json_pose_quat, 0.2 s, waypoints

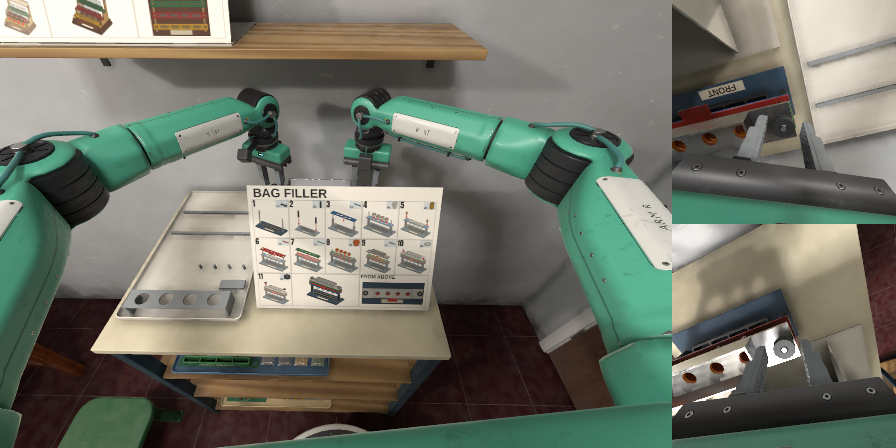R 714 -132 168, 0 0 -100, -31 -95 0, 40. L 742 116 166, 0 1 -100, 52 86 0, 40. Base. Camera 138 -7 625, 69 -6 -72, -8 -100 0
{"right": {"position": [0.714, -0.132, 0.168], "rotation": [0.000, 0.987, -0.159, -0.001], "gripper": 0.040}, "left": {"position": [0.742, 0.116, 0.166], "rotation": [0.002, -0.269, -0.963, -0.002], "gripper": 0.040}, "base": [0.000, 0.000, 0.000]}

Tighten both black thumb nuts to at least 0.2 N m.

{"right": {"position": [0.704, -0.142, 0.189]}, "left": {"position": [0.733, 0.127, 0.187]}}
